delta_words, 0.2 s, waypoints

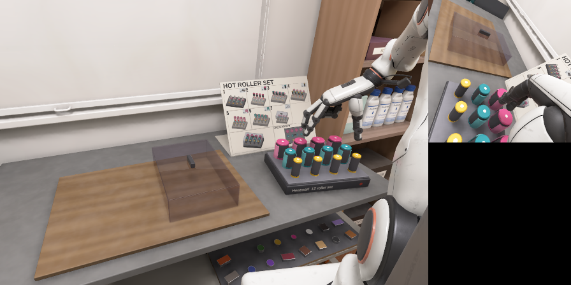R 405 374 775, 0 100 0, -97 0 24, 136, tips 21 -15 175, 33 149 177, 9 149 178, -14 57 94, -30 56 85. Base. Camera 540, 1 47 88, 100 -2 0

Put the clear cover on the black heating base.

R left 15 near 2 close 16t500515501i500489501m500488499r500500500l500500499 B500500500
